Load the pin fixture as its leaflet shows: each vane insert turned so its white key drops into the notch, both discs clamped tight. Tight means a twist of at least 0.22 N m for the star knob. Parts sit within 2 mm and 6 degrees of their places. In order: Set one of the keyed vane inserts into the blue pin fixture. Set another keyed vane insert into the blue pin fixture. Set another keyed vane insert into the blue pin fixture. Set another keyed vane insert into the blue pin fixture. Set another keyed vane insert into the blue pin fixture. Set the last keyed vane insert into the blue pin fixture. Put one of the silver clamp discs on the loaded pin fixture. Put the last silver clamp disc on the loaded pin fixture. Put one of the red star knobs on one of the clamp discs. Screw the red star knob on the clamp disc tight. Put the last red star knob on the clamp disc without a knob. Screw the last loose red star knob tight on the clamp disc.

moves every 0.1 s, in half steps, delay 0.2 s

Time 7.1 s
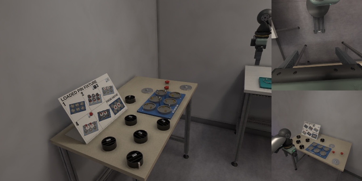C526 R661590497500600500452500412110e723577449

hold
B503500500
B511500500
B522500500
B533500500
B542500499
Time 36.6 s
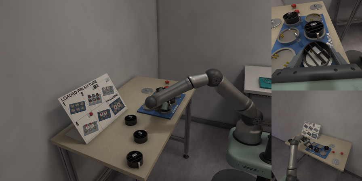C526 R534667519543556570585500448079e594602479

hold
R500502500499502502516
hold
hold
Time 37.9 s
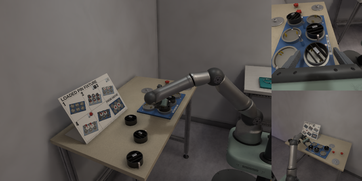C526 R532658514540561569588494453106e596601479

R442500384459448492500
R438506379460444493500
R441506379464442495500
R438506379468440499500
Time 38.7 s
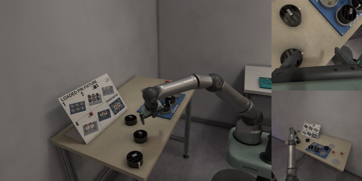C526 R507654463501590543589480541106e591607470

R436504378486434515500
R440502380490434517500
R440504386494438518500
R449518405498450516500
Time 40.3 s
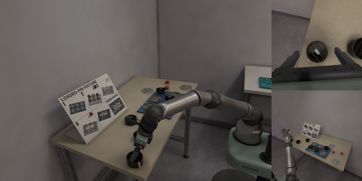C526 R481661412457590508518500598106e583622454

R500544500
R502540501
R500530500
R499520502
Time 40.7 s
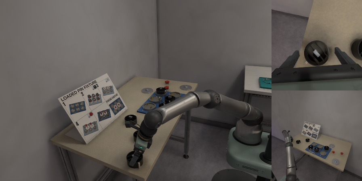C526 R481669413457590508518500598106e583621455

R500510500500500500460
R500502500500500500460
R500500500500500500460
R500500500500500500490
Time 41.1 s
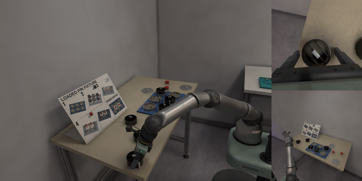C526 R481674413457590508518500598089e583621456

R500498500500500500490
R500490500500500500490
R500478500
R502452501
R503432510500502500500
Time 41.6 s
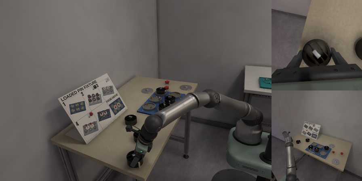C526 R481673413457590508518500598079e583621456

R507434530500512500500
R511452556500522500500
R517472588500532500500
R524490615501542498500e526450559
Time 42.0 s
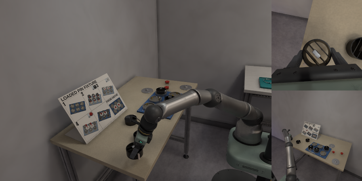C526 R481660416458590509522500598079e584620456

R529498629501548498500e527452560
R529500632500550500500e528458553
R532500631500550500500
R531500633501550498500
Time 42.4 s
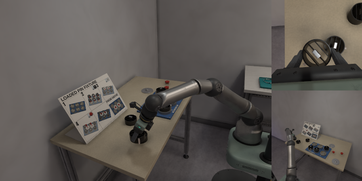C526 R486657440462590522550500586079e589609467

R532498631501550498500
R532500631500550500500
R532500631500550500500
R530500630501550498500
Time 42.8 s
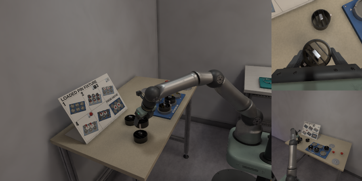C526 R493657469473590535579500561079e595602477

R532500628501550498500
R532500628500548500500
R532500628500548500500
R531504623500548500500
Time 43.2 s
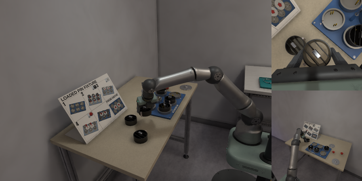C526 R500657499489590542597500526079e596601485

R527516605500542500500
R521526583501532498500
R512526551501520498500
R506518525500510500500
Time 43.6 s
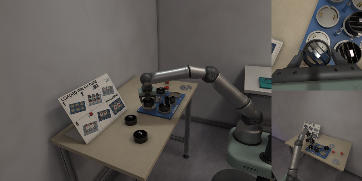C526 R507658525504590543600500490079e595603494

R504512508
hold
R498502499
hold
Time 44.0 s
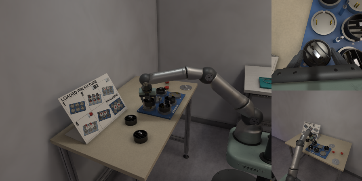C526 R509663533509590542598500480079e593605496

hold
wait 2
R500502500
R498506499
R498510499
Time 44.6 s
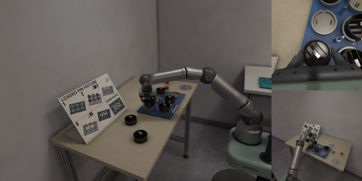C526 R508663533509590543598500481079e593606496

R500510500
R500510500
R500510500
R500512500
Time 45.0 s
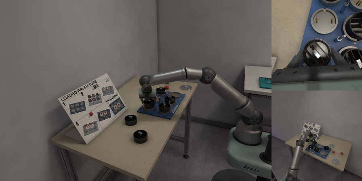C526 R508665533509590543598500481079e593606496

R500512500
R500512500
hold
hold
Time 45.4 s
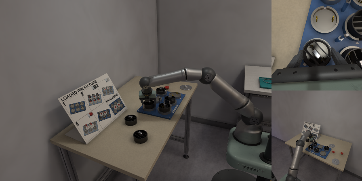C526 R508668533509590543598500480079e592606497

R500502500500500500516
hold
hold
hold
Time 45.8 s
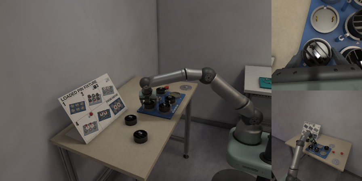C526 R508668533508590543598500480095e593606497

R500496500
R500486500
R501472498
R500454497
R496450485498506503511
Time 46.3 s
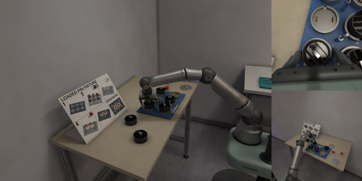C526 R508667533509590543598500480095e593606497

R490470460494516508500
R483490432491528516500
R477500400486540522500
R474500378484550525500
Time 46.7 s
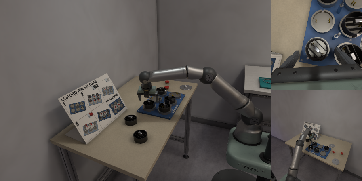C526 R507658528508591540597503475106e592606495

R469502367482554524500
R468502366480556523500
R468502366479558522500
R469502364476558519500
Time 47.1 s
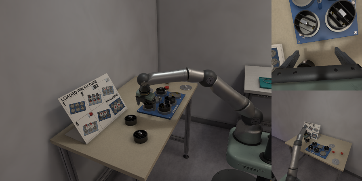C526 R501658503503596527580514441106e590607487

R470502366475558516500
R470504376478554513500
R473508392480546510500
R481512418482536507500
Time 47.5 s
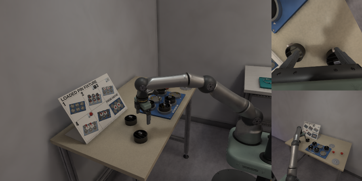C526 R495659472497599510544510411106e586612477

R490512453489522504500
R496510479496510502500
R498506493
hold
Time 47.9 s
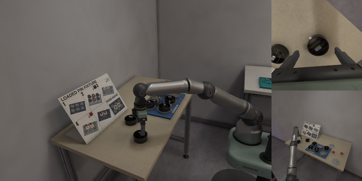C526 R491661454493600500517501401106e583617471

hold
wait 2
R499502502500500500494
R499508502
R496520502
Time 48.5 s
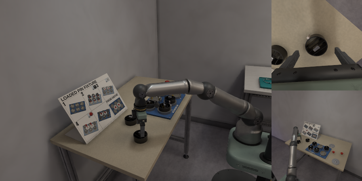C526 R490661453493600499516500401106e582617470

R497530500
R499538502
R502540501
R500538500
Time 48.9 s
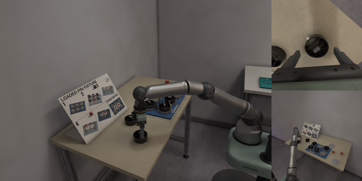C526 R490666453493600499516500401100e582617471

R500528500
R499516502
R500506500500500500460
R500504500500500500460
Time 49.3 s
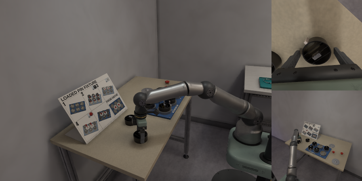C526 R490674453493600499516500401100e583616471

R500502500500500500460
R500500500500500500490
R500500500500500500490
R500494500499500502490
R500480503
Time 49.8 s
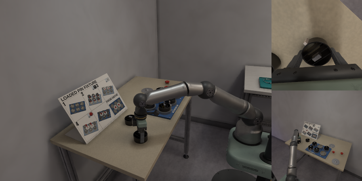C526 R490675454493600499516500401079e583616472

R505452516500498500500
R510426533501494498500
R521410563500490500500
R529412589500488500500
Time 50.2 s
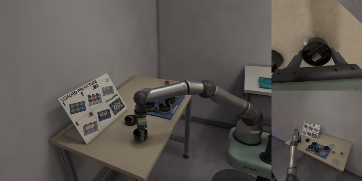C526 R490669455492600499516500401079e584615472

R535430611498486499500
R537458618500484497500
R539480621500484500500
R539494621500484500500
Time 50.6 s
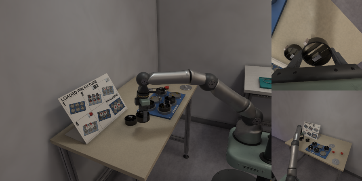C526 R496651474493600498525500403079e589608481

R539500621501484498500
R538500620501484498500
R538498620502484501500
R538500623502486501500
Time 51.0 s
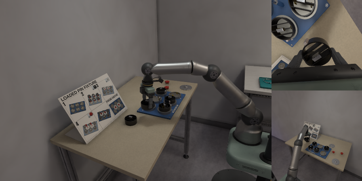C526 R505649501493600497537500407079e598600494

R539500621500486500500
R538500620500484500500
R537500618500484500500
R535502611501486498500
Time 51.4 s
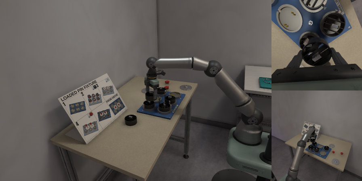C526 R513649528493600496548500412079e603599505

R527506590501488498500
R519512564500492500500
R511528536500496500500
R505546514
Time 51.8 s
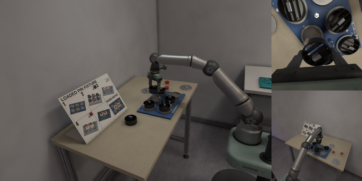C526 R520649552494600496558500418079e605602516

R500554503
R500552500
R500538500
R500520500
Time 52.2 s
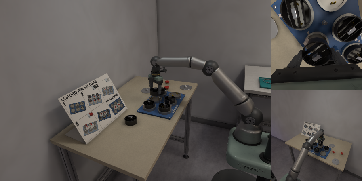C526 R522658557494600495559500420079e605603518

R500508500
R498504499
hold
hold
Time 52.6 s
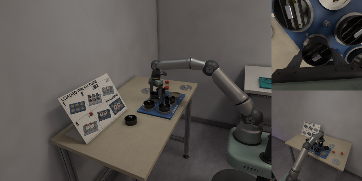C526 R522664557494600495559500420079e606603519

hold
R500502500
R501502498500498500500
R501506498
R500508500
R499510502
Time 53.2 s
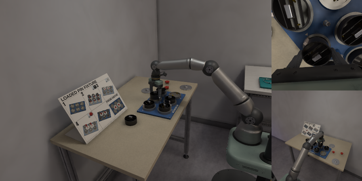C526 R522664557494600495560500420079e606603519

R500510500
R500510500
R500510500
R500512500
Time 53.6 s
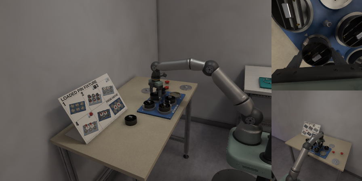C526 R522667557494600495560500420079e606603519

R500512500
R500508500
hold
hold
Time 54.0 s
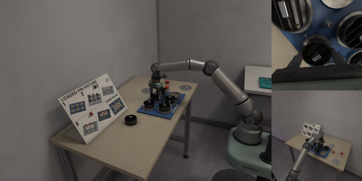C526 R522669557494600495560500420079e606603519

R500502500500500500516
hold
hold
hold
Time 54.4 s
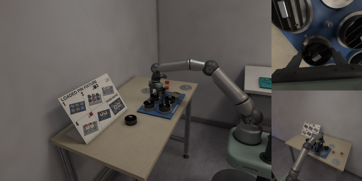C526 R522669557494600496560500420094e606603519

R500498500
R500490500
R500474500
R498448499
R500432497500500500511
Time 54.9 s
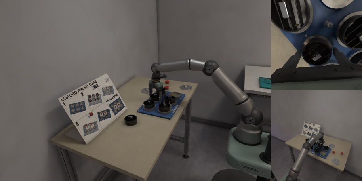C526 R522668557494600496560500420095e606603519

R496436495
R486454485499502502500
R470478463498508503500
R454492438498512506500
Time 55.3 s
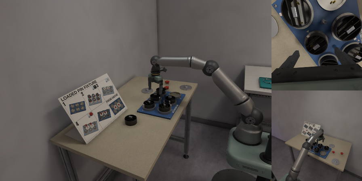C526 R521654556494600496560500420106e605603518

R435498417498516509500
R425500404497520510500
R422502397497520510500
R421500396496520509500
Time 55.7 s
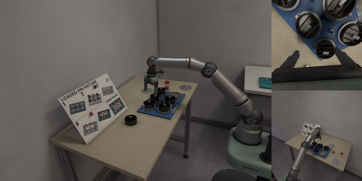C526 R509652541488599495551502414106e601604513

R419498395494520511500
R419502397494520511500
R424506398494520511500
R426520405494518511500
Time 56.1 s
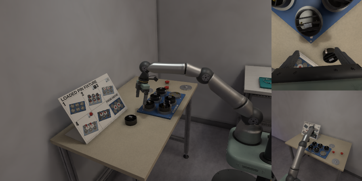C526 R491652517480598494536502407106e592609503

R440534423496514509500
R456540445495510506500
R476530469498506503500
R491516488
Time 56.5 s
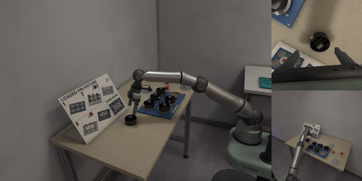C526 R477658498473596494524501403106e582618494

R498506496499500502500
hold
hold
R499502502500500500494
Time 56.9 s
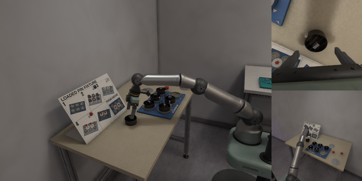C526 R475661495471596493522500402106e581620492

R499506502
R499518502
R500530500
R500538500
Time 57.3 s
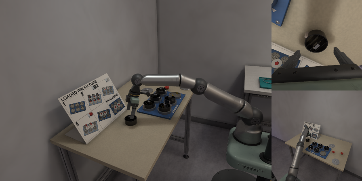C526 R475662495471596493522500402100e581620492

R500542500
R500538500
R500528500
R500516500
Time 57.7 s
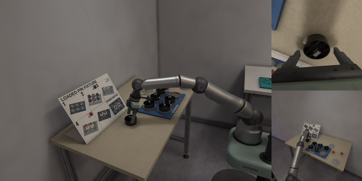C526 R475671495471596493522500402100e581619493

R500508500500500500460
R500502500500500500460
R500500500500500500460
R500500500500500500490
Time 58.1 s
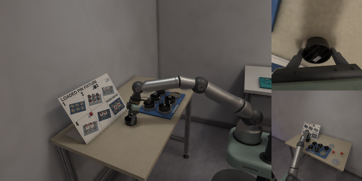C526 R475674495471596493522500402080e582619493

R500498500500500500490
R500492500500500500490
R503480502
R513452512500508500500
R526424525500518500500
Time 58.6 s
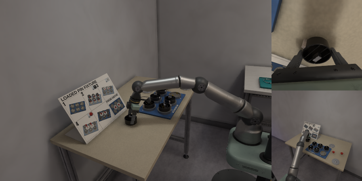C526 R475673495471596493522500402080e582619493

R551410545500532500500
R575410566500544500500
R593430579500554500500
R597460585501560498500
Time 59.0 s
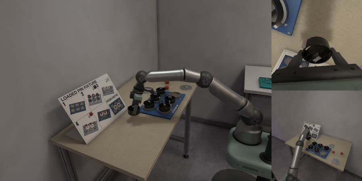C526 R483656503470595499503500400080e588610493

R599482589501560498500
R601492588500560500500
R603498587498560499500
R601500585500560497500
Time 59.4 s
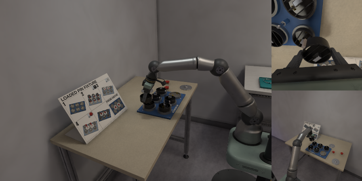C526 R505648522472595512459500409080e607593493

R601500585501562498500
R602500584501560498500
R604500585500560497500
R603500587498560499500
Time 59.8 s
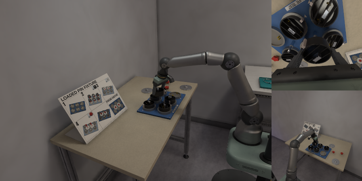C526 R528648542481595523422500438080e620586492

R601500583500558500500
R595500576501556498500
R576504562501546498500
R555510546500534500500
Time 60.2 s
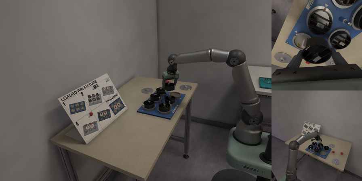C526 R551648560493596529402500479080e628582493

R534528525500520500500
R513546510
R502556504
R502554501
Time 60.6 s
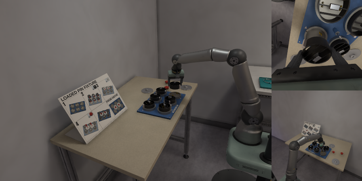C526 R561653569500596529400500501080e630582495

R500536500500500500500
R498518499
R498510499
R500506500
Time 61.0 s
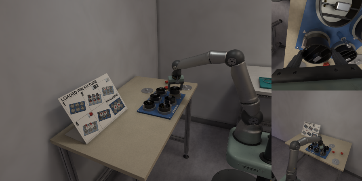C526 R561662569500596529400500501080e628583495

hold
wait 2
R500500500
R500502497500502500500
R500506497
